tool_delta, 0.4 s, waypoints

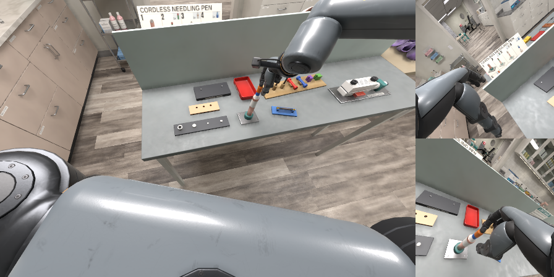R 200 344 394, 0 100 4, 19 -4 98, 13, tips 17 25 123, 25 65 124, 6 44 75, -13 40 67. L -278 98 442, 1 100 1, 9 1 -100, 96, tips 17 13 122, 29 -106 123, 6 -107 125, -18 -107 121. Base. Head 10 62. Camera 551, 0 88 48, 100 0 0

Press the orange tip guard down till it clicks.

R497497512504499500504t500500500i501509504m500500500r500500500 L501496501500500500500 B500500500 E500499
